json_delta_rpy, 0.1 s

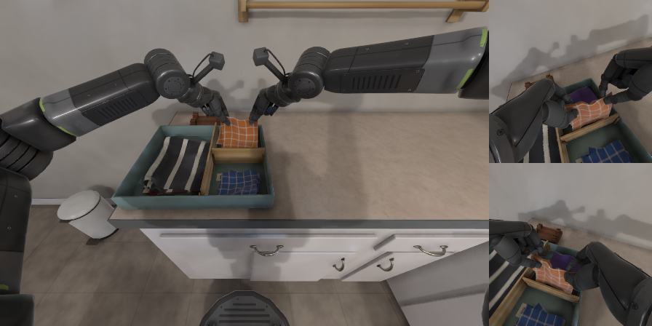R 559 -23 178, 2 49 -87, 100 0 2, 0, tips 15 40 123, 16 56 124, 7 46 62, -11 43 56, -22 42 51. L 564 58 169, 2 -44 -90, -100 0 -2, 0, tips 18 -40 123, 18 -56 124, 7 -45 62, -10 -43 56, -22 -42 51. Base. Head 0 42. Camera 92 0 437, 72 0 -69, 0 -100 0

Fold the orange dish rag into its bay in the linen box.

{"right": {"position": {"x": -8.6, "y": 0.4, "z": -6.9}, "rotation": {"roll": 0.1, "pitch": -1.0, "yaw": 0.0}}, "left": {"position": {"x": -8.7, "y": 0.3, "z": -7.0}, "rotation": {"roll": 0.0, "pitch": -1.2, "yaw": 0.0}}}
